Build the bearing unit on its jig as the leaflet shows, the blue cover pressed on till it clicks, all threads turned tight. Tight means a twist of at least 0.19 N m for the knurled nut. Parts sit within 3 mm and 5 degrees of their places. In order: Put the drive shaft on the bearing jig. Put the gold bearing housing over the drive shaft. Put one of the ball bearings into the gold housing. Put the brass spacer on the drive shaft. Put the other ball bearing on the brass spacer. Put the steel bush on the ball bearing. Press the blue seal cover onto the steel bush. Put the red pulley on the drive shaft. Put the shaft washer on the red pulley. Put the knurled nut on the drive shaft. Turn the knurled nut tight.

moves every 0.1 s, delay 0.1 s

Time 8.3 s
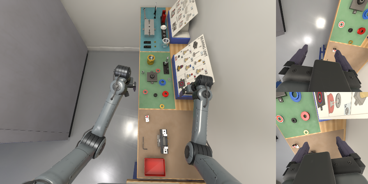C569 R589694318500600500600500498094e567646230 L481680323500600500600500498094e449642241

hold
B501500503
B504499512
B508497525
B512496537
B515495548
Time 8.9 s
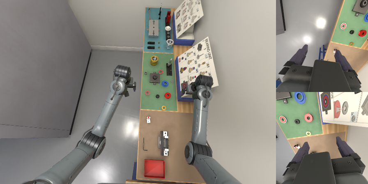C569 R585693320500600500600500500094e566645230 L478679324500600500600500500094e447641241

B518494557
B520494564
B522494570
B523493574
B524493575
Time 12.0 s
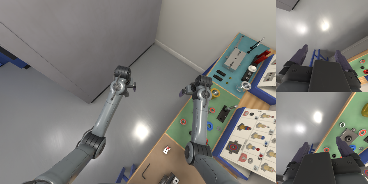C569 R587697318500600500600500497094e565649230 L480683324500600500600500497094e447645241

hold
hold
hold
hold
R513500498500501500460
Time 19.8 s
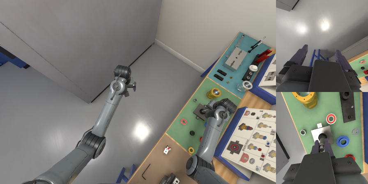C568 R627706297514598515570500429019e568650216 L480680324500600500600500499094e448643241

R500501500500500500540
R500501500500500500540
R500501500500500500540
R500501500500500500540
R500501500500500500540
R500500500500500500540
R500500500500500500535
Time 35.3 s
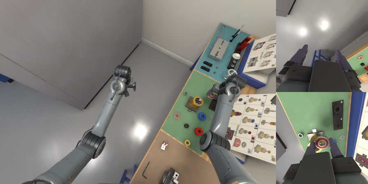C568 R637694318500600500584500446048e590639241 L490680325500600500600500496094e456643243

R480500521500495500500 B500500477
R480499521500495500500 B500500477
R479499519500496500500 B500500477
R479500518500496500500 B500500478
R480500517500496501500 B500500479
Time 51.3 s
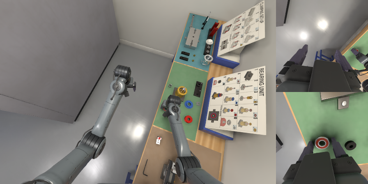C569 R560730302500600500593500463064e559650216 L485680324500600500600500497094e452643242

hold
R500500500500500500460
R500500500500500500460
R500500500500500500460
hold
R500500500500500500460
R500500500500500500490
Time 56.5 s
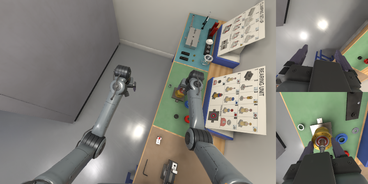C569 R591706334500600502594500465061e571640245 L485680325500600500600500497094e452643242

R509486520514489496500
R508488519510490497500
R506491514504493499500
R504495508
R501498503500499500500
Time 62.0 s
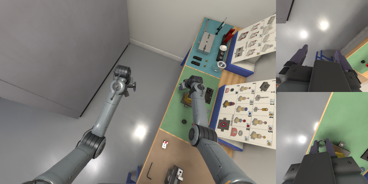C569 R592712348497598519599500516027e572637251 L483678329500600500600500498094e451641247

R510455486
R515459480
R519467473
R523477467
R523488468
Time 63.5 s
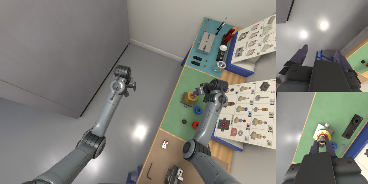C569 R606692328497598519599500516027e567644238 L483678329500600500600500498094e451641247

R500515500
R500518500
R501518500
R500515500
R500511500
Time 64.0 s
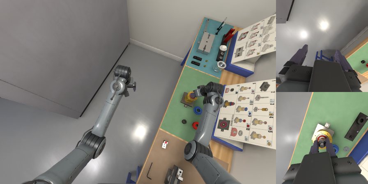C569 R607701328497598519599500516027e569644237 L483678329500600500600500498094e451641247

R500507500
R500503500
R500501500
hold
hold
R500501500500500500531
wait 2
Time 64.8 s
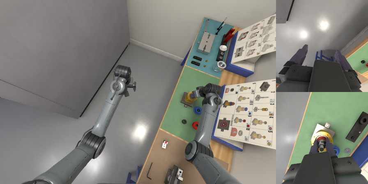C569 R607704328497598519599500516027e570644236 L483678329500600500600500498094e451641247

hold
hold
hold
hold
hold
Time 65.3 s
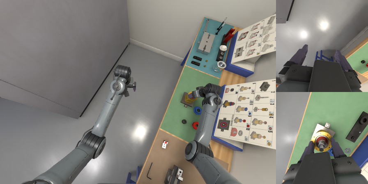C569 R607705328497598519599500516058e570644236 L483678329500600500600500498094e451641247

R502497497
R506493492500501500500
R512492482497503500500
R520496469493505500500
R525503462490506499500
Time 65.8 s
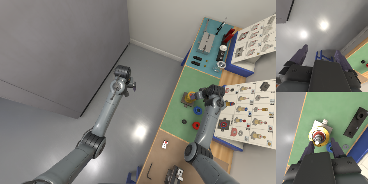C569 R612702320498599514599501512058e570645233 L483678330500600500600500498094e451641247

R526509462490507499500
R521519468491507499500
R515530477493506500500
R509534485496505500500
R505529493
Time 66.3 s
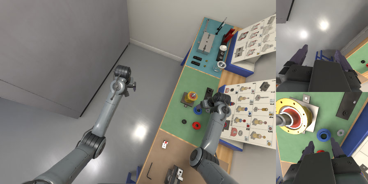C569 R622712305499600501600501501058e575646229 L483678329500600500600500498094e451641247

R501519498500501500500
R500507500500501500500
R500501501
hold
hold
R501509501
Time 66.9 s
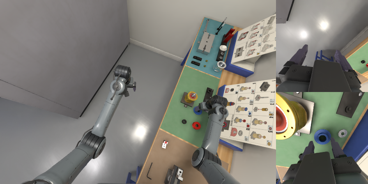C569 R622719304499600500600501499058e577645229 L483678329500600500600500498094e451641247

R502518501
R501520500
R500517500
R500510500
hold
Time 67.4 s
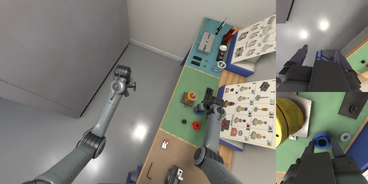C569 R623728304499600500600501498058e580644231 L483678329500600500600500498094e451641247

hold
R500500500500500499460
R500500500500500499460
R500500500500500500460
hold
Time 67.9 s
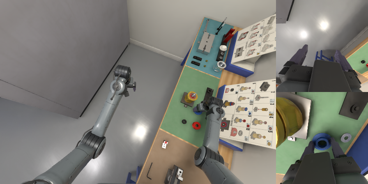C569 R623728305500600500600500499057e580644230 L483678329500600500600500498094e451641247

R500500500500500500460
R500500500500500500490
R500500500500500500490
R500500500500500500490e494501502
Re491501504
hold
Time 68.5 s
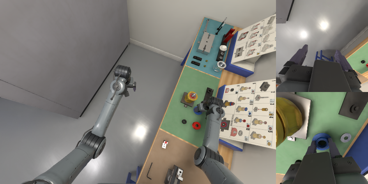C569 R623728304500600500600500499043e578645231 L483678329500600500600500498094e451641247

R500499500e492500504
R500488499
R498474501
R499460502
R498451505
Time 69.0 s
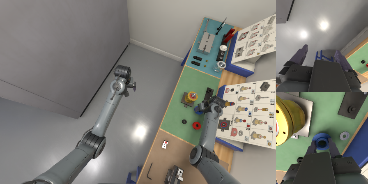C569 R623722305500600500600500499043e575645231 L483678329500600500600500498094e451641247

R494447509
R490448513
R485453521
R480460529
R476470536
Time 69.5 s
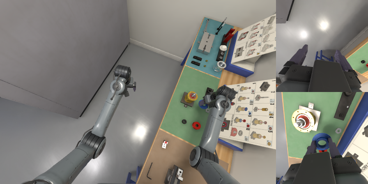C569 R618695311500600500600500499043e575645231 L483678329500600500600500498094e451641247

R475481538
R479496530
R487509519
R494511508
R498505502
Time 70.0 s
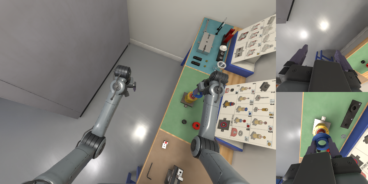C569 R607688327500600500600500499043e576641243 L483678329500600500600500498094e451641247

hold
R500500500
hold
R500506500
R500515500
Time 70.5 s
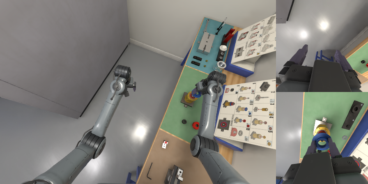C569 R606690328500600500600500499043e575641243 L483678329500600500600500498094e451641247

R500518500
R500517500
R500517500
R500519500
R500518500
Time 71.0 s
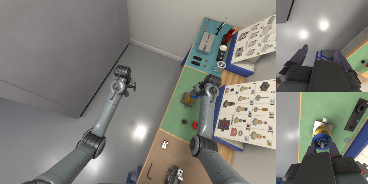C569 R606699328500600500600500499043e575641243 L483678329500600500600500498094e451641247

R500515500
R500512500
R500511500
R500511499
hold
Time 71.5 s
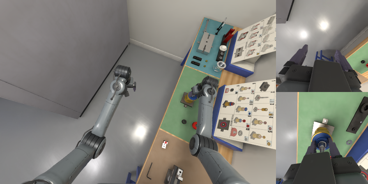C569 R606705328500600500600500498043e574641244 L483678330500600500600500498094e451641247

R500508499
R500505499
R500501500
R500498500
hold
R500497500
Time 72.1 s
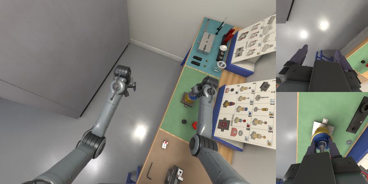C569 R606704328500600500600500499043e574641244 L483678329500600500600500498094e451641247

hold
hold
R500498501500500500529
hold
hold
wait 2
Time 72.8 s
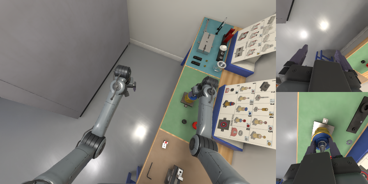C569 R606704328500600500600500499059e574641244 L483678330500600500600500498094e451640247

hold
R500500499
R501496492500501500500
R502491483500502500500
R504497468500504500500
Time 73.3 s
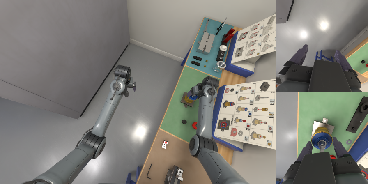C569 R607703327500600500600500498072e574641242 L483678330500600500600500498094e451641247

R506505456500506500500
R506512449500508500500
R506515449500508500500
R506517450499508500500
R507517451499508500500
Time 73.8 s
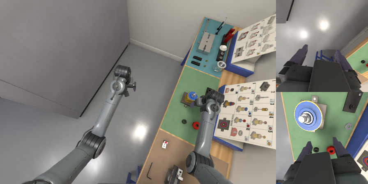C569 R609706304500600501599500486072e569648223 L483678329500600500600500498094e451641247

R507518451500507500500
R506519452500507500500
R505519461500505500500
R503517473500503500500
R502510486
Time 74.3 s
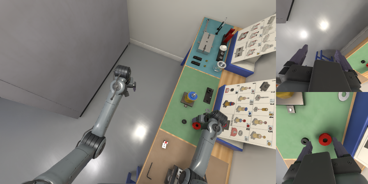C569 R613716278500600501596500474072e559649206 L483678329500600500600500498094e451641247

hold
hold
hold
R501511501
R502522501
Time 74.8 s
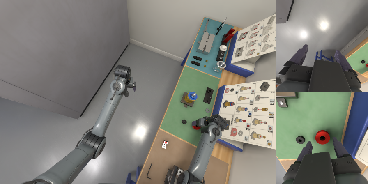C569 R613718275500600501596500473072e557648205 L483678329500600500600500498094e451641247

R502524501
R501521500
R500512500
hold
R500500500
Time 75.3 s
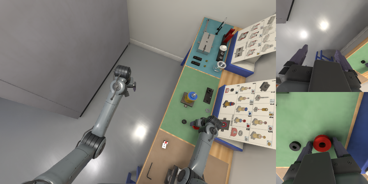C569 R614729275500600500596500473072e558649208 L483678329500600500600500498094e451641247

hold
R500500500499500500460
R500500500499500500460
R500500500500500500460
hold
hold
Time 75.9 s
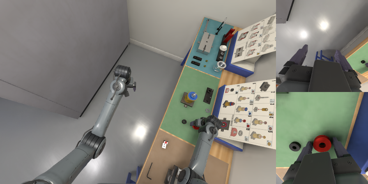C569 R614729275500600500596500473072e559649208 L483678329500600500600500498094e451641247

hold
hold
hold
R500500500500500500460
R500500500500500500490
